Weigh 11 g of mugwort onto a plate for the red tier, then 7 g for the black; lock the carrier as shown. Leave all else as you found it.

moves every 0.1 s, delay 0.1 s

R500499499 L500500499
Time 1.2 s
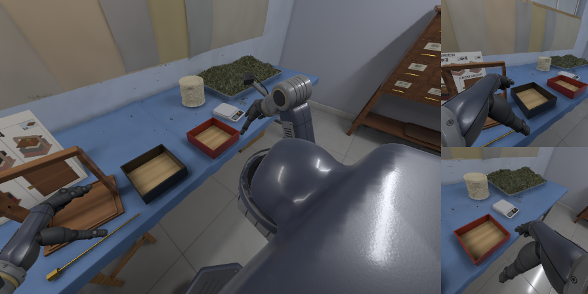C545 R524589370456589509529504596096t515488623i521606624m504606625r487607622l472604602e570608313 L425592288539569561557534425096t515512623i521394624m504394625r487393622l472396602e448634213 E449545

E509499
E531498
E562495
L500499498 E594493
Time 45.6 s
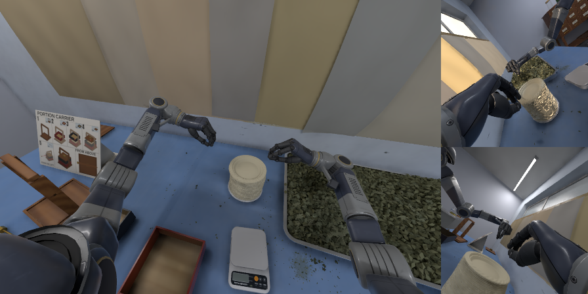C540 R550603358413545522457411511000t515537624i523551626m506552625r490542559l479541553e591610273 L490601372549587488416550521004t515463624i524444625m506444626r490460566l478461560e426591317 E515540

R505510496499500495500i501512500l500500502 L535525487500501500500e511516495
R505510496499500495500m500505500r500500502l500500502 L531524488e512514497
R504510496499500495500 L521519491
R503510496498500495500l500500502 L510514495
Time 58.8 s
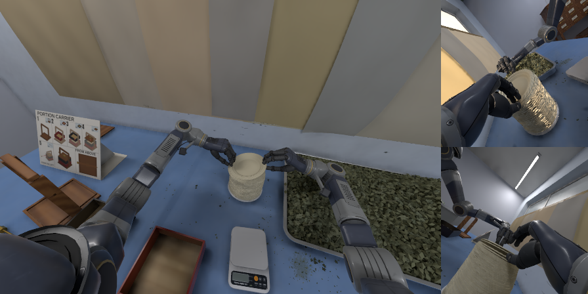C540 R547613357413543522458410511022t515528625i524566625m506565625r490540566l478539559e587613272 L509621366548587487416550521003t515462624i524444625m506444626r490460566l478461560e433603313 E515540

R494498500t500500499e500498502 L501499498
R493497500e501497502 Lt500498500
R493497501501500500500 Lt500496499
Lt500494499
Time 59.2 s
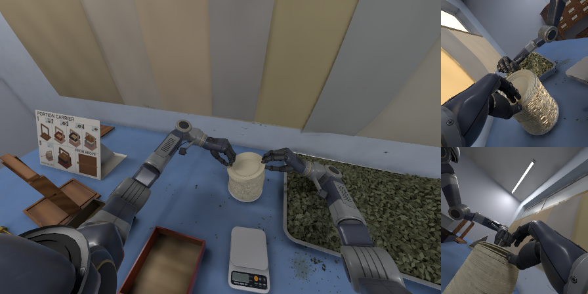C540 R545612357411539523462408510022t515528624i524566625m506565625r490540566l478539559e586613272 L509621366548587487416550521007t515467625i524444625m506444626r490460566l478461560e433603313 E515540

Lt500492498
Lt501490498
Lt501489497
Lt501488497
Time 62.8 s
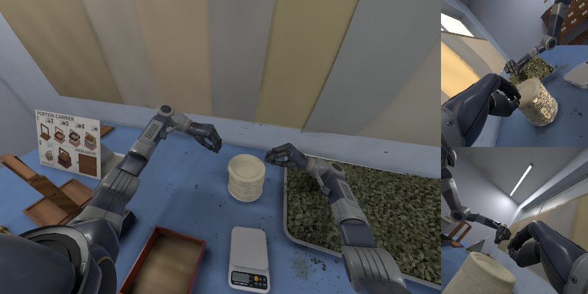C540 R546605357410536523465407509000t515540622i522547624m506547624r490543556l478541551e587613272 L492603370548587488416550521000t515455622i524443626m506444626r490460566l478461560e426594316 E515540

R502488498501500501500 L480484503
L495495500
Rt501507498i499497499m499498499r500501499l500501499
Rt501499501i500501500m499501501r499501498
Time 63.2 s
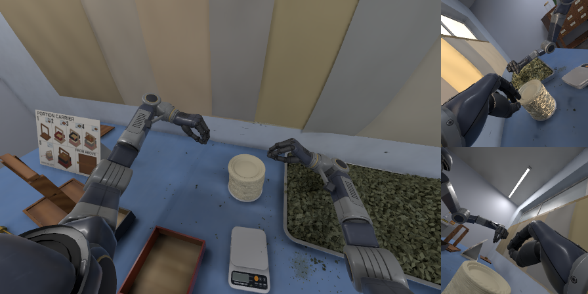C540 R547599357409534523467406508000t515540622i523547624m507547623r490543556l478541551e588612272 L483596373549587487416550521002t515461624i524444626m506444625r490460566l478461560e423588318 E515540

Rt501498501i501502500m499502501r500499501l500500501
Rr500499502 Lt500501500m500499500
R502503498499500499500i500502500m501502500l500500502 L507506497t500510500i500492500m500491500
R505509498499500497500t500495501i501507501m501508501r500497503l501498505 L519516495i500491500m500491500
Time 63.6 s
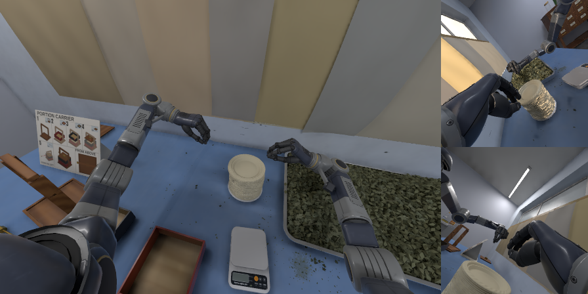C540 R547600357409534523467406508000t515538623i524549624m505549624r490543556l478542551e588613272 L483596373548587487416550521003t514462624i524444626m506444625r490460566l478461560e423588317 E515540

R506512498499500495500t500492501i501513501m501514501r500499504l501497505 L527521493m500493500
R507512498499500494500t500491501i500513501m500514501r500498508l501499504 L529522493
R507512498499500494500i500510500l500500502 L528522493501499500500
R506512499499500495500l500500502 L527522493
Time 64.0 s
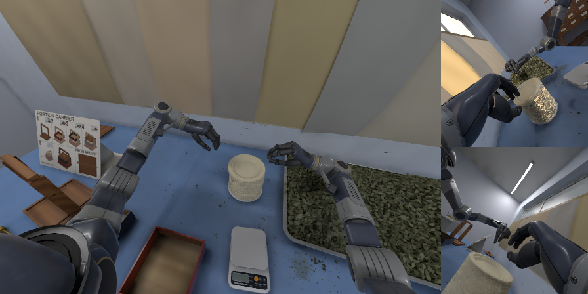C540 R550605356411540523461408510015t515531624i524560625m507561625r490541562l478539556e589612272 L493605371548587487416550521021t514471624i524435626m506435625r490460566l478461560e427594316 E515540

R503512499499500496500i500502500 L523520494e508509498
R501512499499499497500 L519518495
R498513499499500498500l501500501 L513514496
R495512499 L507511497
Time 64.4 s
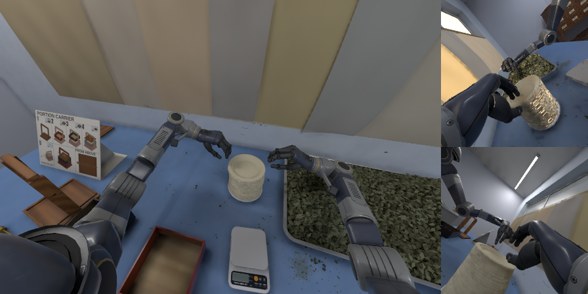C540 R551611357414546521455411511022t515528624i524565625m506565626r490540566l478539558e590611273 L503614369548587488416550521021t515471624i524435626m506435625r490460566l478461560e430599315 E515540

R495511499 L504510497
R495511500 L503509497
R496508500 L502506498
hold
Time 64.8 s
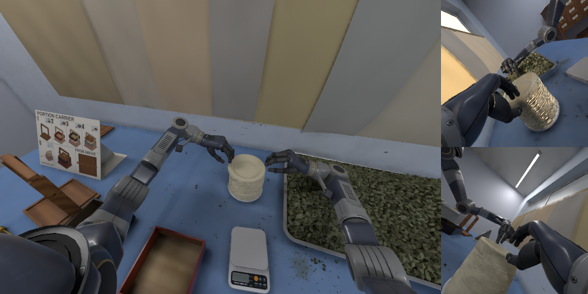C540 R549616357414547522455412512022t515528624i524565625m506565626r490540566l479539559e588612273 L506619368548587488416550521021t515471624i524435626m506435625r490460566l478461560e432602314 E515540

hold
hold
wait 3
L499499500
hold
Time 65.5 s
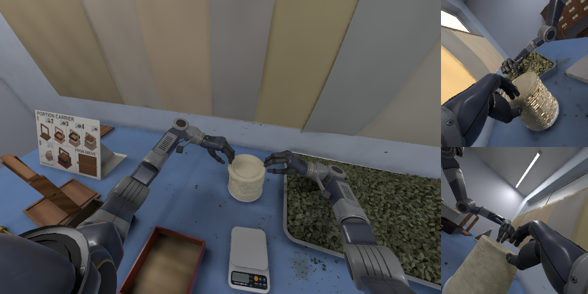C540 R549617357414547522455412512022t515528624i524565625m506565626r490540566l479539559e588612273 L506620368548587488416550521021t515471624i524435626m506435625r490460566l478461560e432602314 E515540

hold
hold
L500501498
L500502499
L500503499
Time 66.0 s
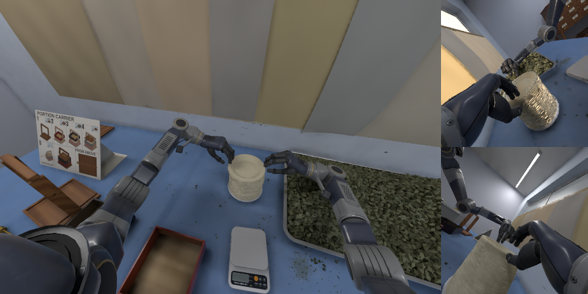C540 R549617357414547522455412512022t515528624i524565625m506565626r490540566l479539559e588612273 L506620368548587488416550521021t515471624i524435626m506435625r490460566l478461560e432602314 E515540

L500502499
L499502499
L499502499
L499502499
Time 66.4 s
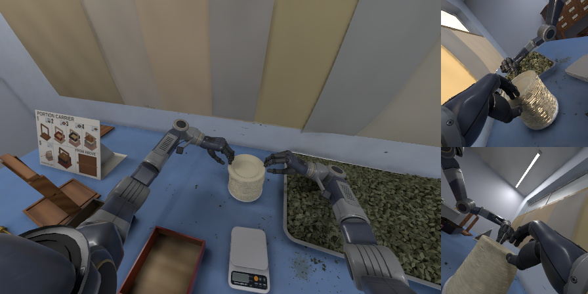C540 R549617357414547522455412512022t515528624i524565625m506565626r490540566l479539559e588612273 L506621368548587488416550521021t515471624i524435626m506435625r490460566l478461560e432602314 E515540

hold
hold
hold
hold
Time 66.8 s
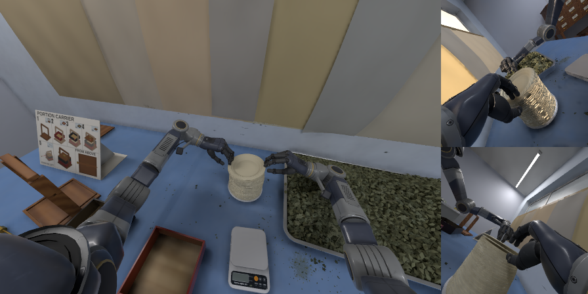C540 R549617357414547522455412512022t515528624i524565625m506565626r490540566l479539559e588612273 L506622368548587488416550521021t515471624i524435626m507435625r490460566l478461560e432602314 E515540

hold
hold
hold
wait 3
Lm499500499
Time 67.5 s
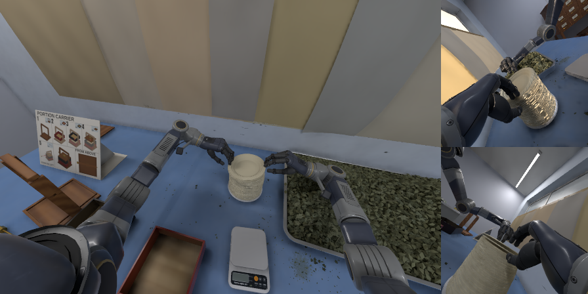C540 R549617357414547522455412512022t515528624i524565625m506565626r490540566l479539559e588612273 L506622368548587488416550521021t515471624i524435626m507435625r490460566l478461560e432602314 E515540

hold
hold
Lm500500501
Lm501500501
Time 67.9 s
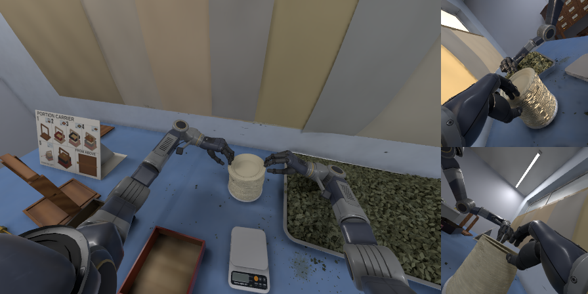C540 R549617357414547522455412512022t515528624i524565625m506565626r490540566l479539559e588612273 L506622368548587488416550521021t515471624i524435626m506435625r490460566l478461560e432602314 E515540

hold
hold
hold
hold
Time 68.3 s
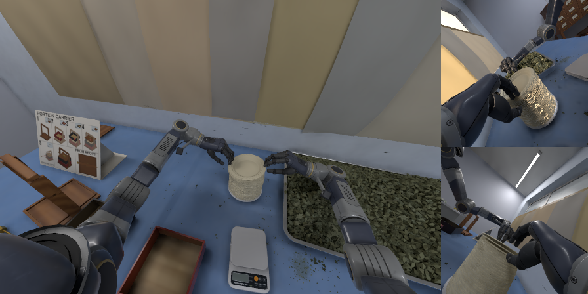C540 R549617357414547522455412512022t515528624i524565625m506565626r490540566l479539559e588612273 L506622368548587488416550521022t515471624i524435626m507435625r490460566l478461560e432602314 E515540

hold
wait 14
R498498499
R496497500
R495497500e501496503 L501499499
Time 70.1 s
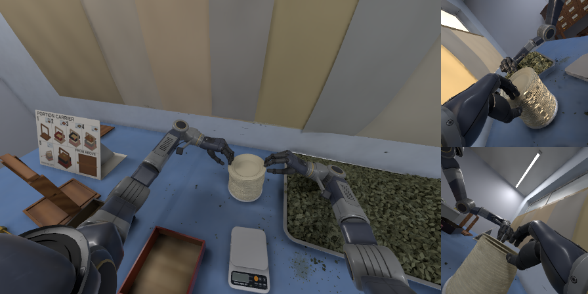C540 R549617357414547522455412512022t515528624i524565625m506565626r490540566l479539559e588612273 L506622368548587488416550521022t515471624i524435626m507435625r490460566l478461560e432602314 E515540

R495498500e501496503 L502499499
Re500498502 L503499498
L503500497
L503500498
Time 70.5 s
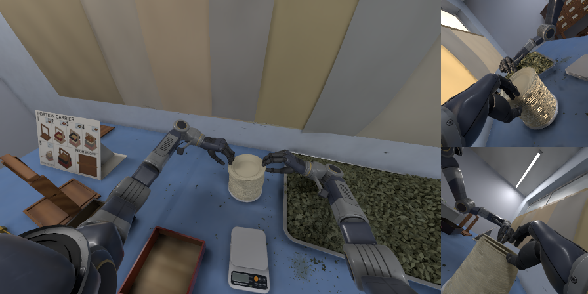C540 R547617358414547522455412512022t515528624i524565625m506565626r490540566l479539559e588611273 L506622368548587488416550521021t515471624i524435626m507435625r490460566l478461560e432603314 E515540

L503500498
L504499498
Rt499501500 L504499498
hold
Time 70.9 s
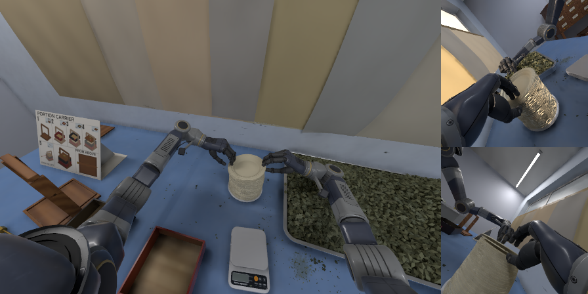C540 R547617358414547522455412512022t515528624i524565625m506565626r490540566l479539559e588611273 L508622368548587488416550521021t515471624i524435626m507435625r490460566l478461560e433603314 E515540

hold
hold
hold
hold
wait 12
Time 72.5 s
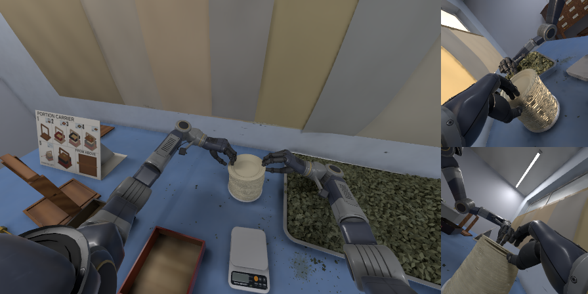C540 R547617358414547522455412512022t515529624i524565625m506565626r490540566l479539559e588611273 L508622368548587488416550521021t515471624i524435626m507435625r490460566l478461560e433603314 E515540

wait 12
Li500501500m500501500
R501499498 L500497498t500495500i500506500m500505500
R502499498 L500494498
R503499498 L499493499i500506500m500506500
R503499498 L499493499t500496500i500505500m500506500
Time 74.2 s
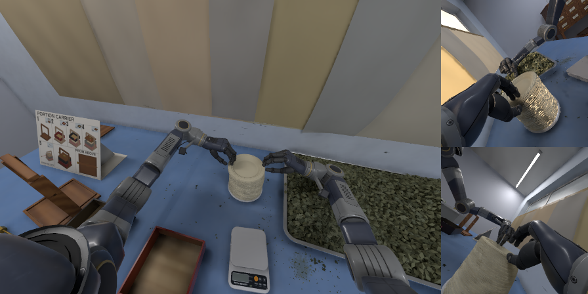C540 R548617357414547522455412512022t515529624i524565625m506565626r490540566l479539559e588611273 L508621368548587488416550521014t515468624i524439626m507439626r490460566l478461560e433603314 E515540

R503499498 L499493499t500496500m500504500
R503500498t500499500 L498494499t500496500
Lt501495499i499504499m500503499l501500499
R500499498 Lt500499500i500501500m500500499
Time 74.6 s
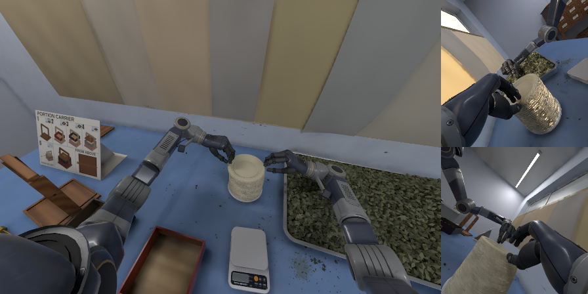C540 R549617357414547522455412512022t515529624i524565625m506565626r490540566l479539559e588611273 L508618368548587488416550521004t515463624i524444626m507444626r490460566l478461560e433602314 E515540

hold
Li500498500m500499500
Li500499500
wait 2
L500501499
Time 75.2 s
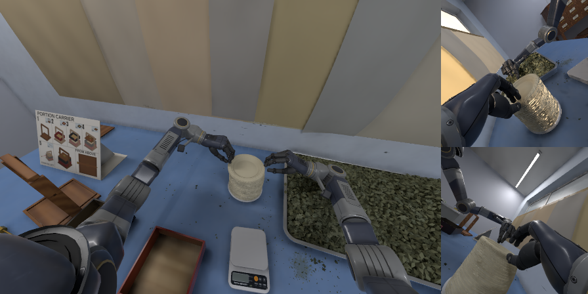C540 R549617357414547522455412512023t514528624i524565625m506565626r490540566l479539559e588611273 L508618368548587488416550521003t515462624i524444626m507444625r490460566l479461559e432602314 E515540

L500503500
L500504499
L500503499
L499502499
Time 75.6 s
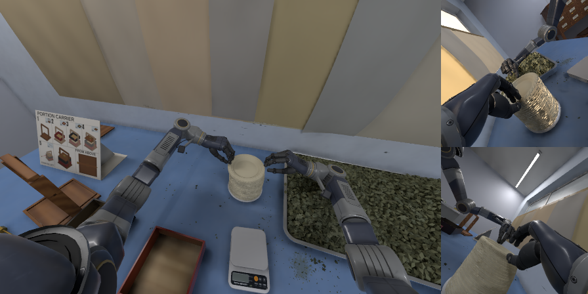C540 R549617357414547522455412512023t514528624i524565625m506565626r490540566l479539559e588611273 L508620368548587488416550521003t515462624i524444626m507444625r490460566l479461559e433602314 E515540

L500502499
L500502498
hold
hold
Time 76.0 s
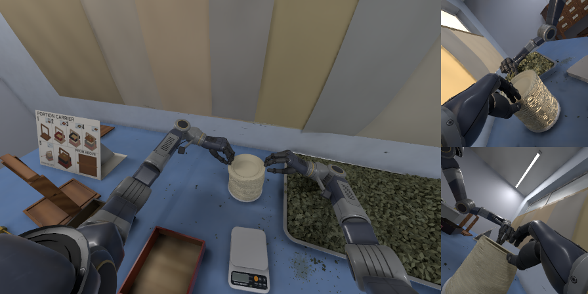C540 R549617357414547522455412512023t514528624i524565625m506565626r490540566l479539559e588611273 L508621368548587488416550521003t515462624i524444626m507444625r490460566l479461559e433603314 E515540

hold
hold
L500499499
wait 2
R498499499499500493500
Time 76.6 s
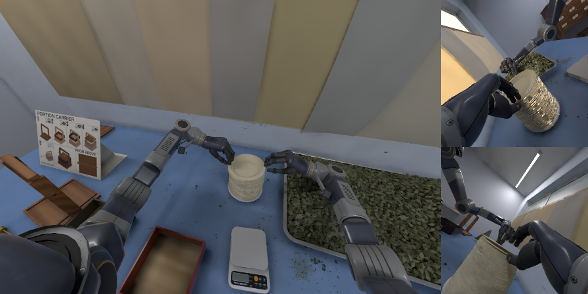C540 R549617357414547522455412512023t514528624i524565625m506565626r490540566l479539559e588611273 L508621368548587488416550521003t515462624i524444626m507444625r490460566l479461559e433603314 E515540

R496498500497500486500 Lm500500501
R496498500496500483500
R495498500496500483500
R495498501496500483500
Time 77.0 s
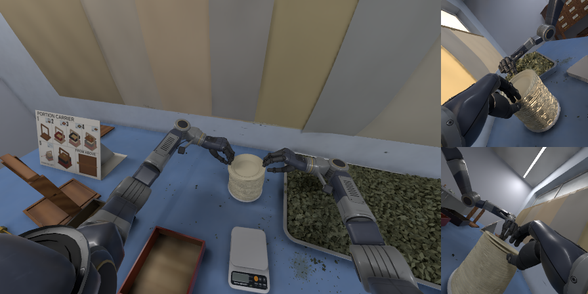C540 R548617357424562519440421515023t514528624i524565625m506565626r490540566l479539559e591610272 L508621368548587488416550521003t515462624i524444626m507444626r490460566l479461559e433603314 E515540

R495498501496500483500
R495499500496500484500e509485506
R495499500496500484500 Lm499500499
R495499500496500483500
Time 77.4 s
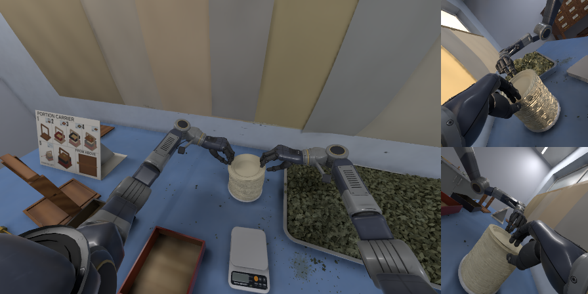C540 R547618358442580515422440519023t514528624i524565625m506565626r490540566l479539559e595605274 L508621368548587488416550521003t515462624i524444626m507444626r490460566l479461559e433603314 E515540

R495498500496500485500
R497499500498500491500
Lm501500500
hold
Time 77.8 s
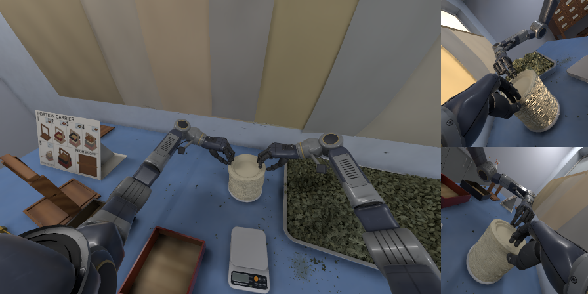C540 R546618358460591510412459522023t514528624i524565625m506565626r490540566l479539559e597599277 L508621368548587488416550521003t515462624i524444626m506444625r490460566l479461559e433603314 E515540

hold
R499499498500500500500
hold
R500499499 Lm500500501
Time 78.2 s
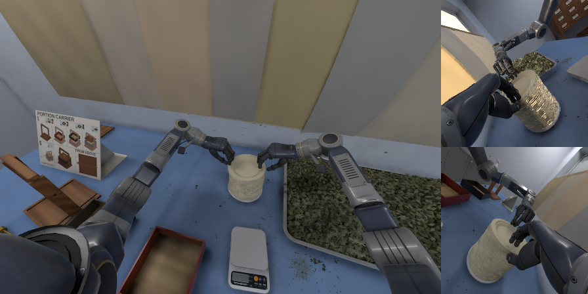C540 R545618358461591510411459522023t514528624i524565625m506565626r490540566l479539559e597599277 L508621368548587488416550521003t515462624i524444626m507444625r490460566l479461559e433603314 E515540

R500499499
R498499499
R497499499
R496499499
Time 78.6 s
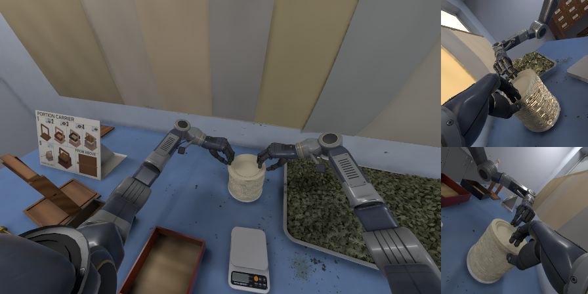C540 R545618358461591510411459522023t514528624i524565625m506565626r490540566l479539559e597599277 L508621368548587488416550521003t515462624i524444626m507444626r490460566l479461559e433603314 E515540

R496498499
R496498499
R496499499t501501500
R497498499
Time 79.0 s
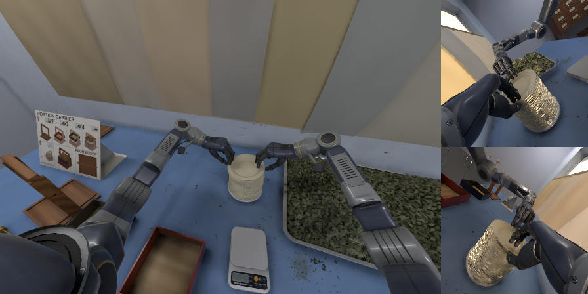C540 R544618358461591510411459522023t514527624i524565625m506565626r490540566l479539559e596599277 L508621368548587488416550521003t515462624i524444626m507444626r490460566l479461559e433603314 E515540

R498496499
R499495499
R499495499
R499494499t500502500
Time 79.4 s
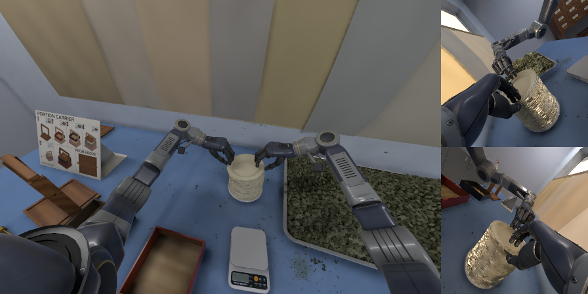C540 R543617358461591510411459522023t515527625i524565625m506565626r490540566l479539559e596599277 L508621368548587488416550521003t515463624i524444626m507444626r490460566l479461559e433603314 E515540

R499494499 Lt501499500
R499494499t500503499
R499495499
R500497499 Lt500499500
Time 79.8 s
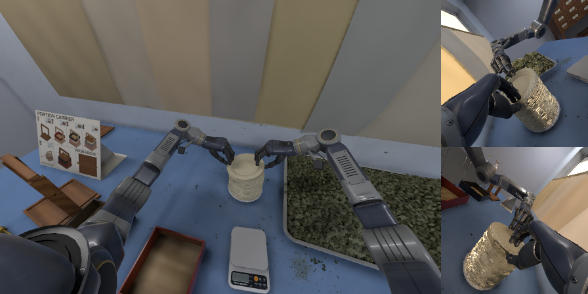C540 R542614359461591510411459522022t515528625i524565625m506565626r490540566l479539559e596598278 L508621368548587488416550521003t515463624i524444626m507444626r490460566l479461559e433603314 E515540

Lt500499500
hold
hold
hold
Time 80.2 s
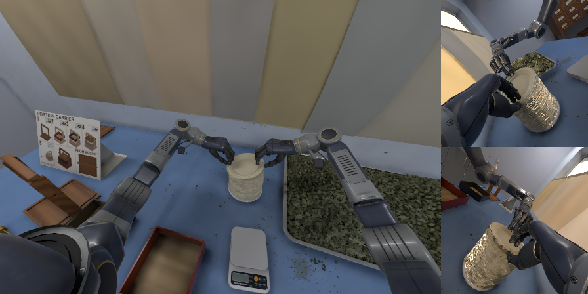C540 R542613359461591510411459522021t515529624i524565625m506565626r490540566l479539559e596598278 L508621368548587488416550521002t515462624i524444626m507444626r490460566l479461559e433603314 E515540

Rt500500501
Lt500501500
Rt500499500
hold
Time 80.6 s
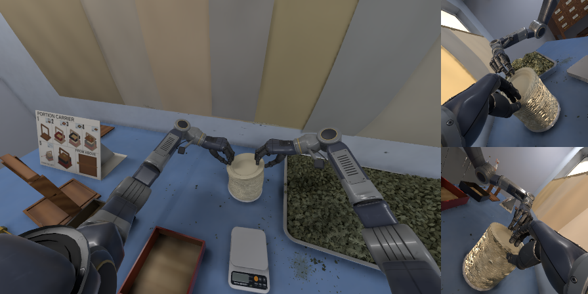C540 R542614359461591510411459522021t515529625i524565625m506565626r490540566l479539559e596598278 L508621368548587488416550521002t515461624i524444626m507444626r490460566l479461559e433603314 E515540

hold
hold
hold
hold
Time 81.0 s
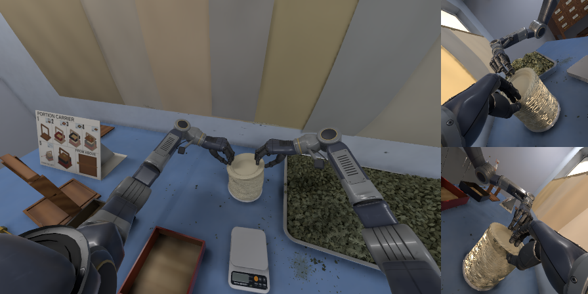C540 R542614359461591510411459522022t515528624i524565625m506565626r490540566l479539559e596598278 L508621368548587488416550521003t515462624i524444626m507444626r490460566l479461559e433603314 E515540

hold
hold
hold
hold
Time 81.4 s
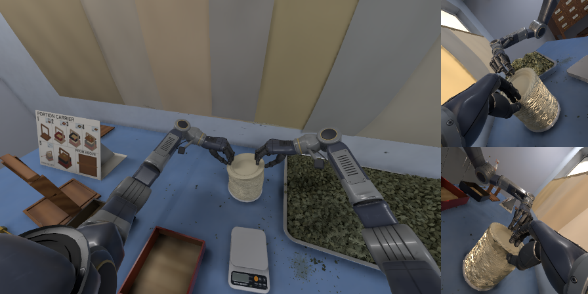C540 R542614359461591510411459522023t515528624i524565625m506565626r490540566l479539559e596598278 L508621368548587488416550521003t515462624i524444626m507444626r490460566l479461559e433603314 E515540

hold
Rt500501500
hold
hold
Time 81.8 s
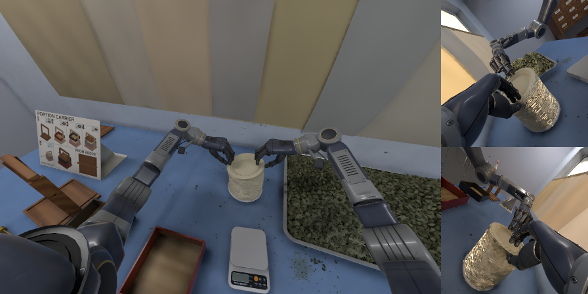C540 R542614359461591510411459522022t515528624i524565625m506565626r490540566l479539559e596598278 L508621368548587488416550521003t515462624i524444626m507444626r490460566l479461559e433603314 E515540

R501499498502500507500
R502499498503500513500
R503500498504500515500
R503500498504500516500
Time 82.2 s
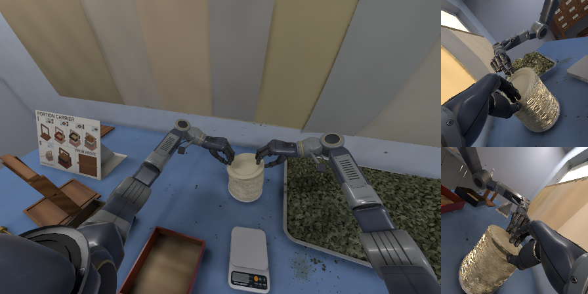C540 R543613359449585513417448521022t515528624i524565625m506565626r490540566l479539559e595601276 L508621368548587488416550521003t515462624i524444626m507444626r490460566l479461559e433603314 E515540

R503500498504500516500e495511496
R503500498504500516500
R503500498504500515500
R502501498504499515500
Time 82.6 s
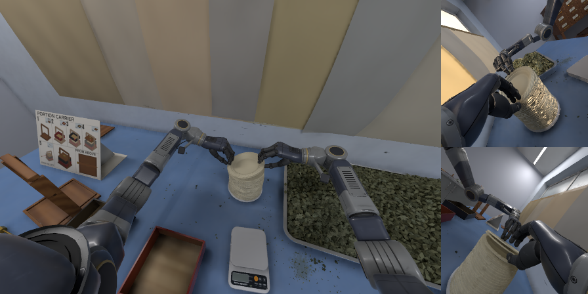C540 R544613358430569518433428517022t515528624i524565625m506565626r490540566l479539559e593607273 L508621368548587488416550521003t515462624i524444626m507444626r490460566l479461559e433603314 E515540

R502501498504500515500
R502501498504500516500
R502501498504500516500
R502502498504500515500
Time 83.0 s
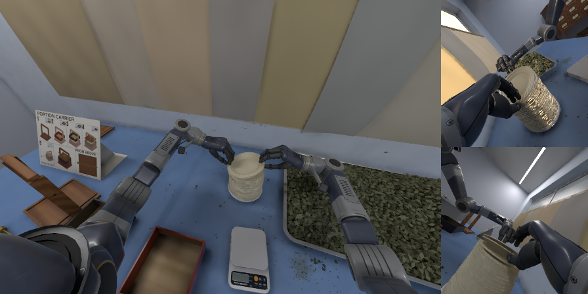C540 R544612358416549521452413512022t515529624i524565625m506565626r490540566l479539559e588611273 L508621368548587488416550521003t515462624i524444626m507444626r490460566l479461559e433603314 E515540

R501501498503500512500
R499501499502500508500
R497500499500500501500
R495499500499500494500 Lm500500499
